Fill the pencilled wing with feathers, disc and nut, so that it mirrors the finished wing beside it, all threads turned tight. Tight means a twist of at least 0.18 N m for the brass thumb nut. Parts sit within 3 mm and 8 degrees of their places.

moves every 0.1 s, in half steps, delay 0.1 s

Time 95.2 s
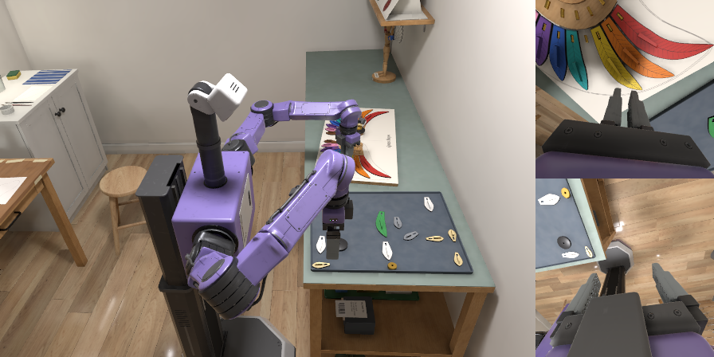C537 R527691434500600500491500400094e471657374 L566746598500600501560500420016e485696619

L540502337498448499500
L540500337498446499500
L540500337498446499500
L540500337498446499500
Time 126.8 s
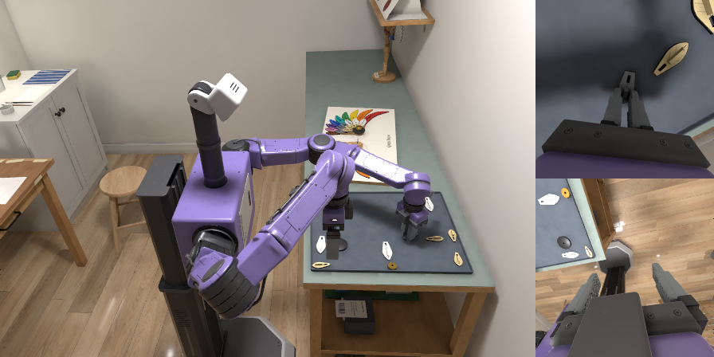C537 R527691434500600500491500400094e471657374 L602762505500600500549500413016e533699553

hold
L500502500500500500484
hold
hold
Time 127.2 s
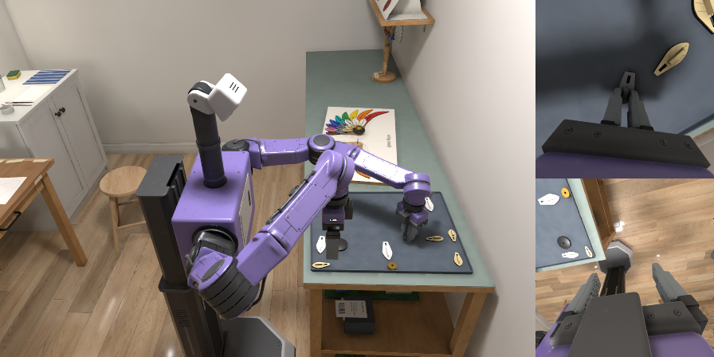C537 R527691434500600500491500400094e471657374 L602762505500600500549500413005e533699553

hold
L500492500
L500470500
L496444513
L488420539
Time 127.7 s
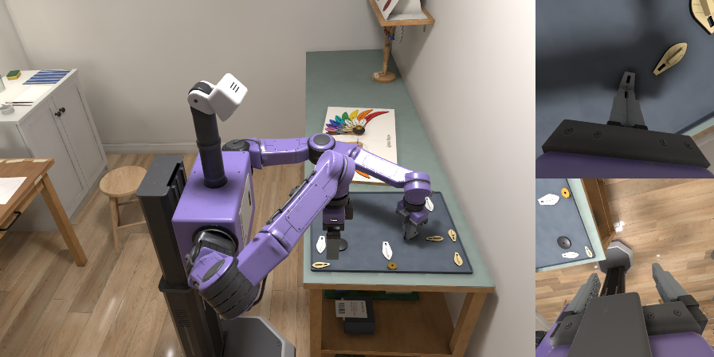C537 R527691434500600500491500400094e471657374 L602758506500600500549500413005e533697554

L477414574
L467426609499502502500
L459448634
L454470649
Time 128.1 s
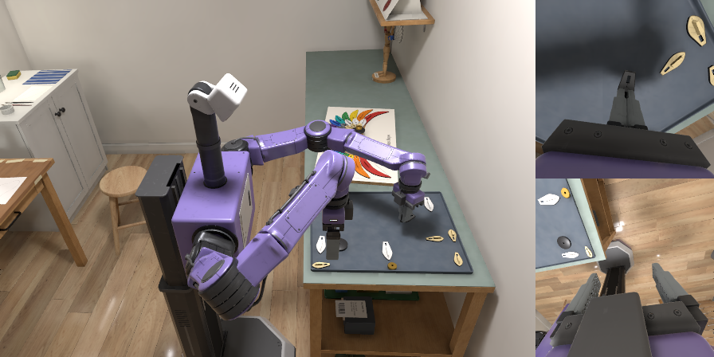C537 R527691434500600500491500400094e471657374 L598747519501600500548499412005e530690569

L451486654501502503500
L451494656
L452498657
L451500659
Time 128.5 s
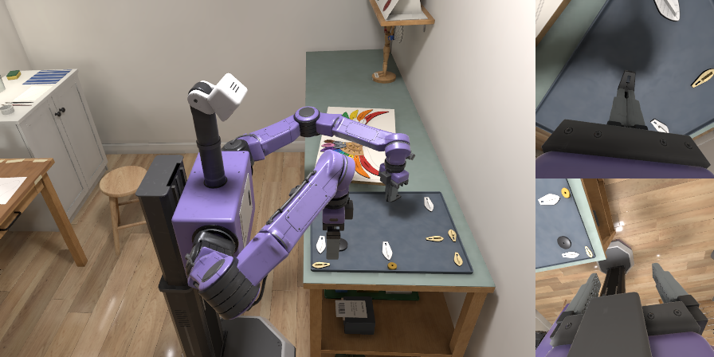C537 R527691434500600500491500400094e471657374 L591745543500600500548500412005e521688589

L451502659502502501500
L451502659
L451502659
L451500659499502502500
